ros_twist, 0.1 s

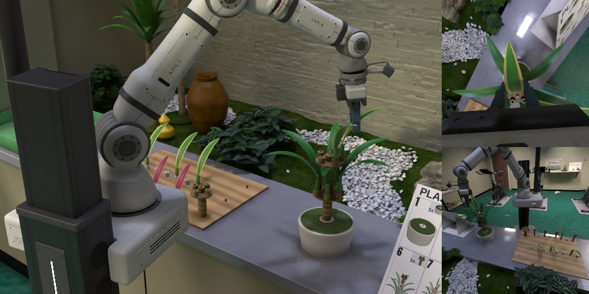R 513 -415 371, 4 -9 -100, -91 -42 0, 29. Base. Camera -988 -831 999, 80 44 -41, 47 -88 -2

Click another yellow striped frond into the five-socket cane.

twist: {linear: {x: 0.000, y: 0.000, z: 0.000}, angular: {x: 0.00, y: 0.00, z: 0.00}}
gripper: {position: 0.046}
cmd_vel: {linear: {x: 0.000, y: 0.000}, angular: {z: 0.00}}
